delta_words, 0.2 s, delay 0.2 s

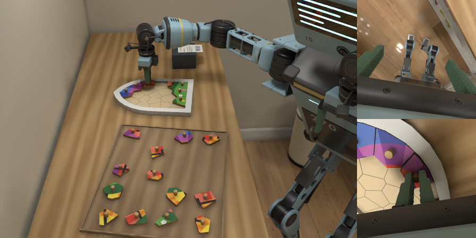R -135 871 1446, 0 100 0, 17 0 99, 11. L 395 626 751, 0 100 0, -66 0 75, 110. Base. Camera 915, 0 60 80, 100 1 0

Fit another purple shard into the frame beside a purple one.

R left 2 down 5 away 2 tipaway 0 close 4
